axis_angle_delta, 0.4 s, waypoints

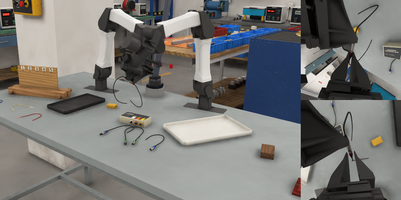R 266 28 142, 47 3 -88, -15 -98 -12, 19. L 300 30 165, -1 -71 -70, 56 57 -59, 9. Camera 1588 839 564, -83 -45 -31, -48 88 1

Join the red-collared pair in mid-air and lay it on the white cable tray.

right position: -0.8 0.1 0.9; rotation: 0.57 0.07 -0.82 2.8
left position: -0.4 0.4 -0.1; rotation: 0.73 0.45 -0.51 1.3; gripper: 0.0
